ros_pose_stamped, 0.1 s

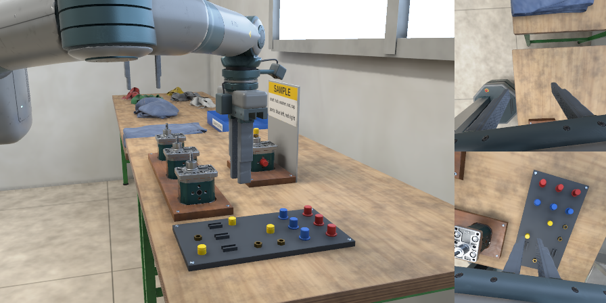R 552 -342 116, -1 1 -100, 12 -99 -1, 25. L 449 492 213, 0 1 -100, 99 10 0, 95. Base. Camera 310 -1114 368, 26 93 -25, 96 -27 -1
right_pose: {position: {x: 0.5523, y: -0.3421, z: 0.1163}, orientation: {x: -0.998, y: -0.058, z: 0.003, w: 0.004}}
right_gripper: {position: 0.0247}
left_pose: {position: {x: 0.4491, y: 0.4922, z: 0.2135}, orientation: {x: -0.670, y: -0.742, z: -0.003, w: 0.004}}
left_gripper: {position: 0.0948}
base: {forward: 0.0000, left: 0.0000, turn_left: 0.000}

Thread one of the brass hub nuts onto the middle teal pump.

right_pose: {position: {x: 0.5793, y: -0.4055, z: 0.0855}, orientation: {x: -0.997, y: -0.076, z: -0.001, w: 0.000}}
left_pose: {position: {x: 0.4495, y: 0.4919, z: 0.2136}, orientation: {x: -0.670, y: -0.742, z: -0.003, w: 0.004}}
base: {forward: 0.0000, left: -0.0001, turn_left: 0.000}
